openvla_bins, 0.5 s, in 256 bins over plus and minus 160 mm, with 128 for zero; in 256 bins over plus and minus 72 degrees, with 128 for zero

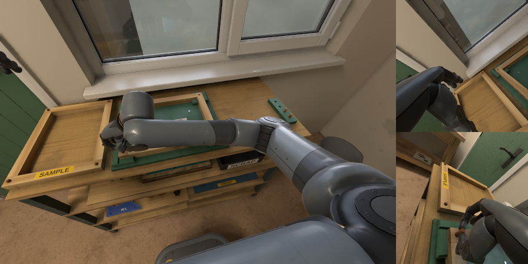R -256 57 526, -4 64 76, -96 -24 15, 0, tips 17 35 107, 25 55 108, 6 45 63, -14 43 57. L -428 -107 327, 0 64 77, 24 74 -62, 96, tips 17 13 122, 29 -106 123, 6 -107 125, -18 -107 121. Base. Head -14 50. Camera 488, 0 -64 -77

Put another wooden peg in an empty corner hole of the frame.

128 132 132 128 128 128 0 127 123 130 128 133 130 128 128 128 128 128 128 128 128 128 128 128 128 255 128 128 128 128 128 128 128 128 128 128 128 128 128 128 128 128 128
